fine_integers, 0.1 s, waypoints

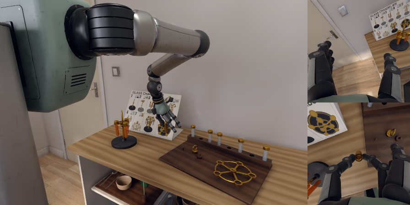R 573 -240 955, 24 -17 -95, -51 -86 3, 14, tips 0 -16 145, 23 82 143, 0 15 146, -23 87 141. L 424 411 1217, 89 -24 -38, -40 -81 -43, 126, tips 0 76 145, 23 -74 147, 0 -74 147, -23 -74 147. Base. Camera -352 -468 1345, 92 29 -26, 29 -96 -3
57334,-24021,95468,29006,-7812,4264,1368,0,-1640,14476,2303,8203,14319,0,1497,14623,-2303,8739,14099,42444,41134,121702,-23367,9166,-16677,12610,0,7575,14485,2303,-7408,14653,0,-7408,14653,-2303,-7408,14653,0,0,0

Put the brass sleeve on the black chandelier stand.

57890,-20105,98170,29772,-5571,4385,120,0,-558,14014,2303,7874,14445,0,-175,13944,-2303,8568,14207,42393,41079,121748,-23350,9216,-16692,12610,0,7575,14485,2303,-7410,14652,0,-7410,14652,-2303,-7410,14652,11,-10,-1
